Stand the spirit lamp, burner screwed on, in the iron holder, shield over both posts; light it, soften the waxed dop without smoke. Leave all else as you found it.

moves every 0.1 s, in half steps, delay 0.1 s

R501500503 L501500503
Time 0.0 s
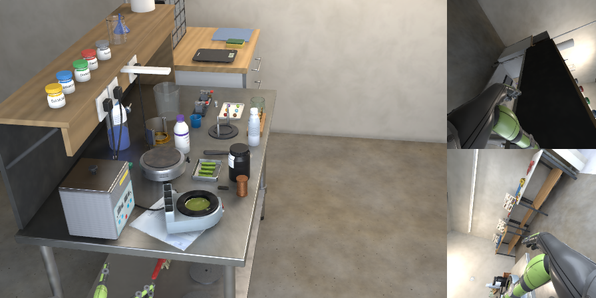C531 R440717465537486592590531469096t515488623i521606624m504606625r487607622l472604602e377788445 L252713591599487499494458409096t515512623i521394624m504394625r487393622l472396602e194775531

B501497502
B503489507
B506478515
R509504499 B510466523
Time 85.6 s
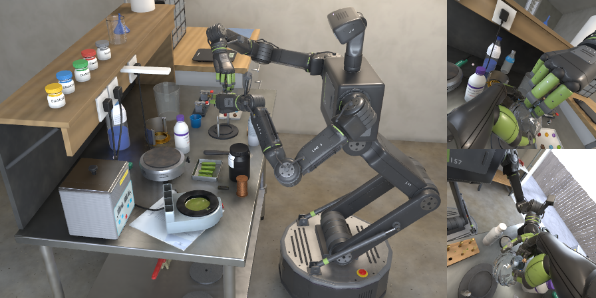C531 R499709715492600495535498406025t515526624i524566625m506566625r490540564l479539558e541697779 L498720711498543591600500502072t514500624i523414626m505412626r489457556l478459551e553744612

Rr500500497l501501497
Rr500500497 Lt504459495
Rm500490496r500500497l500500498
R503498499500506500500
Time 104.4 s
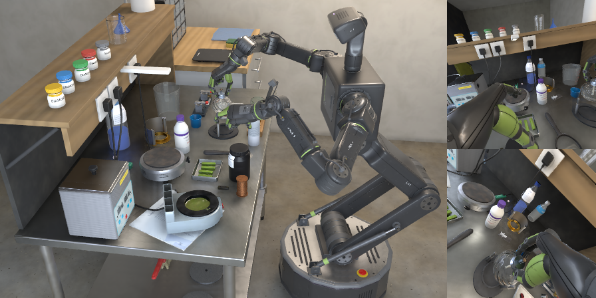C531 R494719724500600500400500495024t515527624i525567625m506566625r490543556l478542551e550692793 L506711639476585547595530496096t515512623i523395624m506393625r490459566l479461560e584717565

L517484417468498513500
L511488449480500508500
L504494482
hold
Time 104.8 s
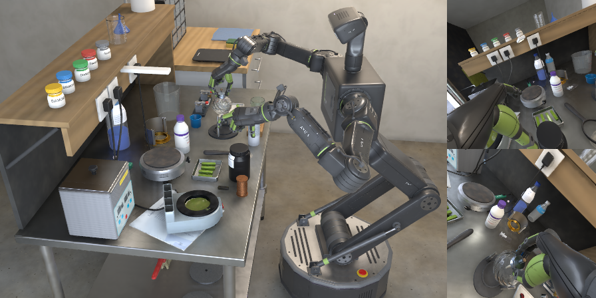C531 R494719724500600500400499495024t515527624i525566625m506566625r490543556l478542551e549692793 L508709627470589533593535491096t515512623i523395624m506393625r490459566l479461560e593712561

hold
hold
hold
R503494503 L503496503
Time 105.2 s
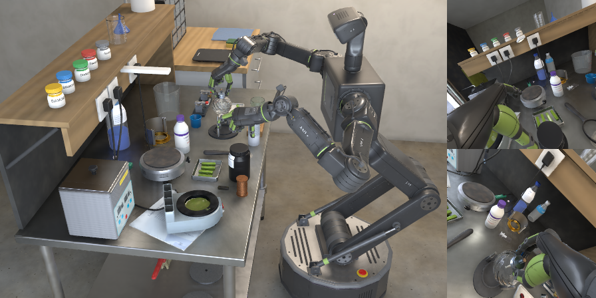C531 R494719724500600500400500495024t515527624i525566625m506566625r490543556l478542551e549692793 L508709627470589533593534491096t515512623i523395624m506393625r490459566l479461560e593712561

R503494505
hold
hold
hold
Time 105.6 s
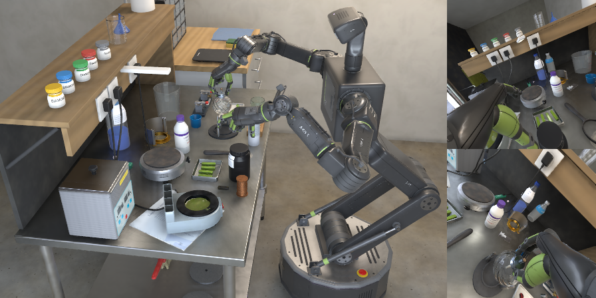C531 R494719725500600500400500495024t515527624i525566625m506566625r490543556l478542551e550692793 L508709627470589533593534491096t515512623i523395624m506393625r490459566l479461560e592712561

hold
hold
hold
hold
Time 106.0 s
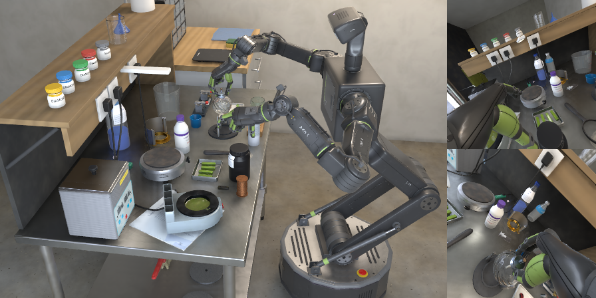C531 R494719725500600500400500495024t515527624i525566625m506566625r490543556l478542551e550692793 L508709627470589533593534491096t515512623i523395624m506393625r490459566l479461560e592712561

hold
Rt503524492
hold
hold
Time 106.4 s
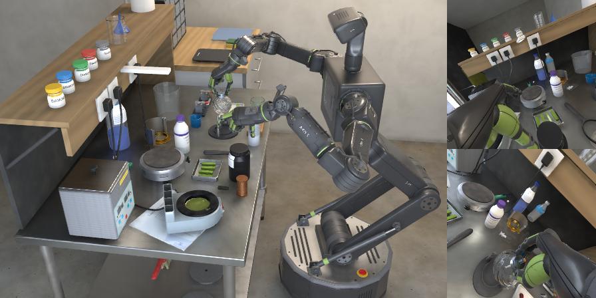C531 R494719725500600500400500495024t515527624i525567625m506566625r490543556l478542551e550692793 L508709627470589533593534491096t515512623i523395624m506393625r490459566l479461560e592712561

hold
hold
hold
hold
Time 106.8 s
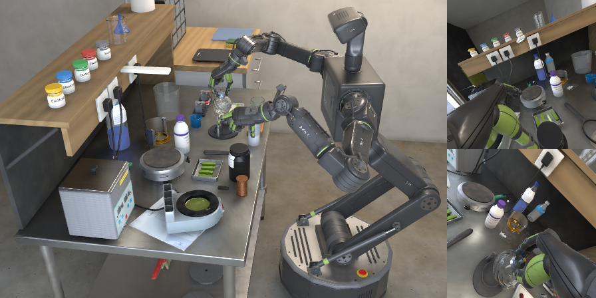C531 R494719724500600500400500495024t515527624i525567625m506566625r490543556l478542551e550692793 L508709627470589533593534491096t515512623i523395624m506393625r490459566l479461560e592712561

hold
hold
hold
hold
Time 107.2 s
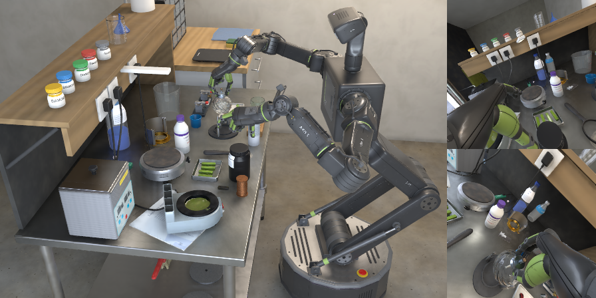C531 R494719724500600500400500495024t515527624i525567625m506566625r490543556l478542551e550692793 L508709627470589533593534491096t515512623i523395624m506393625r490459566l479461560e592712561

hold
hold
hold
hold
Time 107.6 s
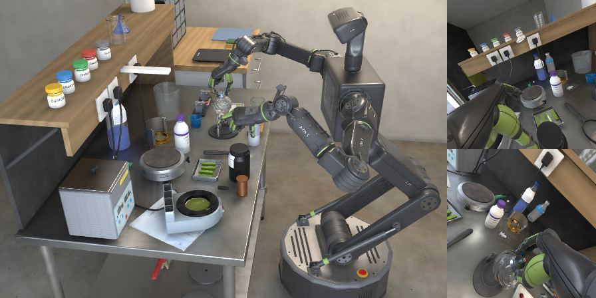C531 R494719724500600500400500495024t515527624i525567625m506566625r490543556l478542551e550692793 L508709627470589533593534491096t515512623i523395624m506393625r490459566l479461560e592712561

hold
hold
hold
hold
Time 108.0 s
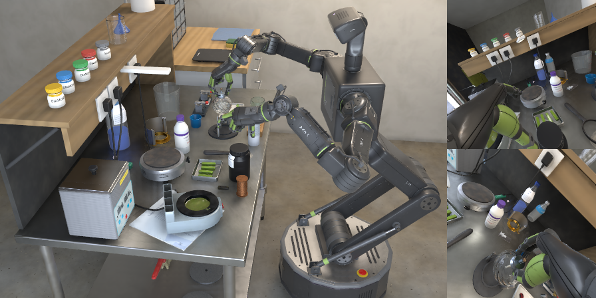C531 R494719724500600500400500495024t515527624i525567625m506566625r490543556l478542551e550692793 L508709627470589533593534491096t515512623i523395624m506393625r490459566l479461560e592712561

hold
hold
hold
hold
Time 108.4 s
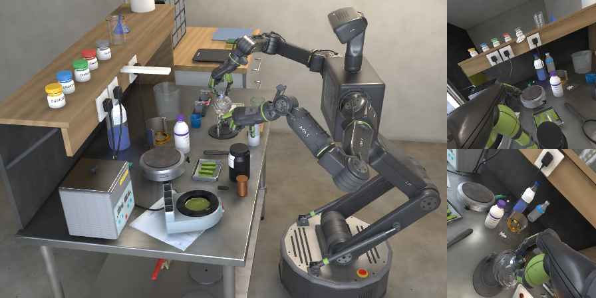C531 R494719725500600500400500495024t515527624i525567625m506566625r490543556l478542551e550692793 L508709627470589533593534491096t515512623i523395624m506393625r490459566l479461560e592712561

hold
hold
hold
Rt504524492i497487496
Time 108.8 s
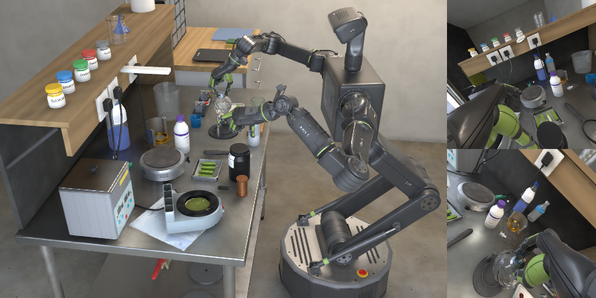C531 R494719725500600500400500495024t515527624i525567625m506566625r490543556l478542551e550692793 L508709627470589533593534491096t515512623i523395624m506393625r490459566l479461560e592712561

hold
hold
hold
hold
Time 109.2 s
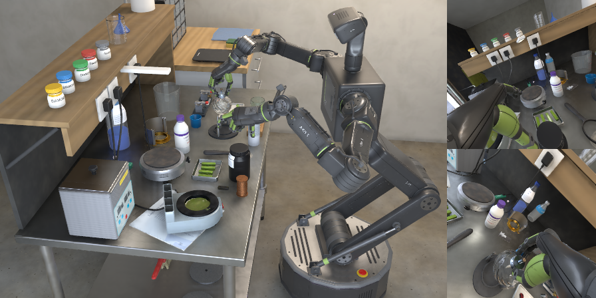C531 R494719725500600500400500495024t517527624i524567625m506565624r490543556l478542551e550692793 L508709627470589533593534491096t515512623i523395624m506393625r490459566l479461560e592712561

hold
hold
hold
Rt501524492m500491497
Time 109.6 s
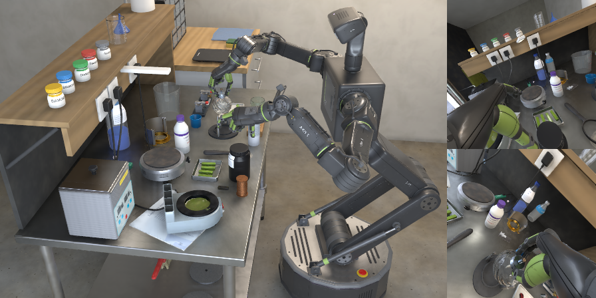C531 R494719724500600500400500495024t517527624i524567625m506565624r490543556l478542551e550692793 L508709627470589533593534491096t515512623i523395624m506393625r490459566l479461560e592712561

hold
hold
hold
hold
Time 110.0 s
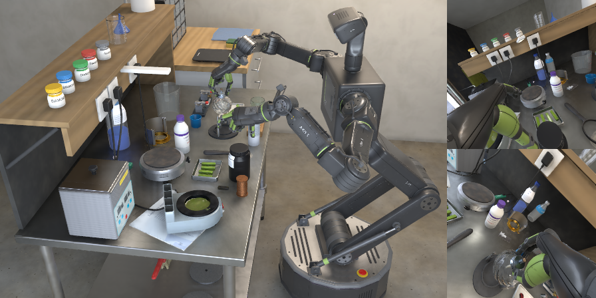C531 R494719724500600500400500495025t516527624i524567625m506566625r490543556l478542551e550692793 L508709627470589533593534491096t515512623i523395624m506393625r490459566l479461560e592712561

hold
R503510503
R503524503
R503536503
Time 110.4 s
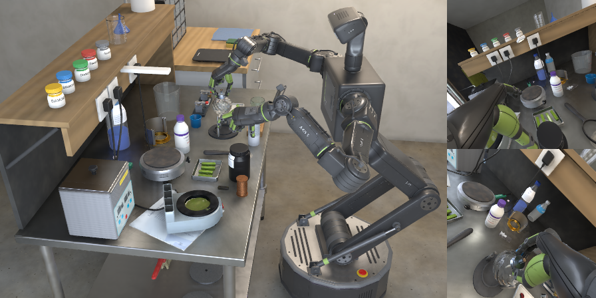C531 R494721725500600500400500495025t516527624i524567625m506566625r490543556l478542551e550692794 L508709627470589533593534491096t515512623i523395624m506393625r490459566l479461560e592712561

R502540501
R502544501
R501546503
R503544503e504514506
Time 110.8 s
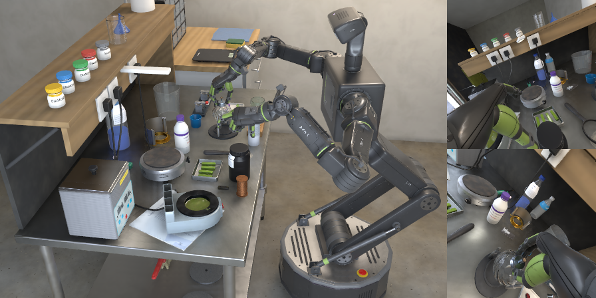C531 R494732725500600500400500495025t516527624i524567625m506566625r490543556l478542551e550698795 L508709627470589533593534491096t515512623i523395624m506393625r490459566l479461560e592712561

R504540501 Le500498500
R502532501
R502528501
R502516501
